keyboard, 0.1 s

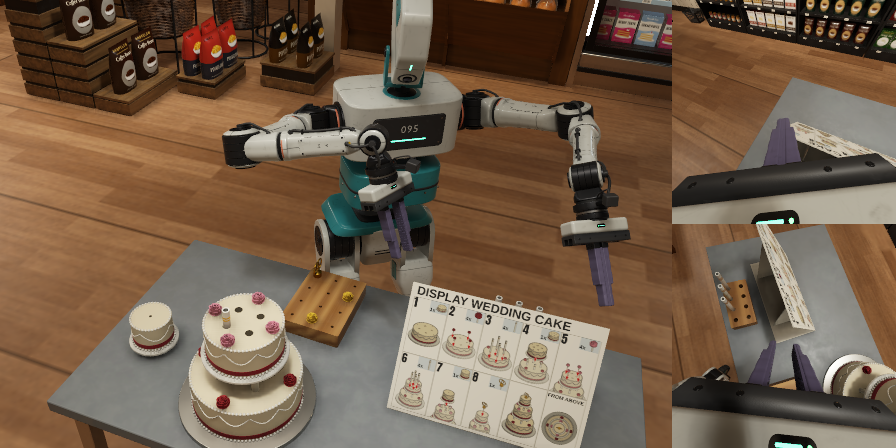R 182 864 1107, 29 91 -30, -71 0 -71, 30. L 586 848 937, 13 71 -69, -98 -3 -21, 0. Base. Camera 1979, 2 59 81, 100 -4 0

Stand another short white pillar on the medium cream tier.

R> d21 f11 w5 q2
